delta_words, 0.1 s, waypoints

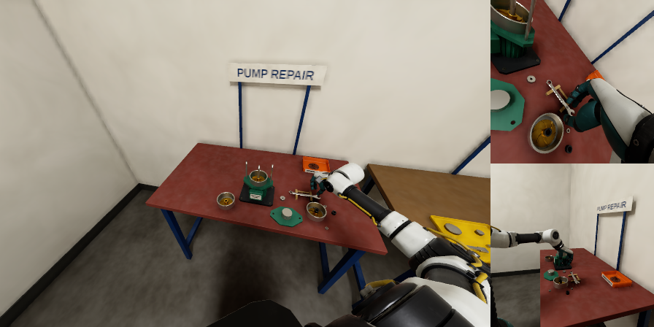R 343 594 542, 1 100 1, -17 -1 98, 22, tips 15 29 124, 24 66 125, 6 65 125, -10 40 66, -21 40 59. Base. Camera 733, 0 62 78, 100 0 0

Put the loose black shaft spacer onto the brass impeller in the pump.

R right 61 down 47 near 21 tipaway 2 close 1t500500500i500500500m500499500r500500500l500500499 B500500500
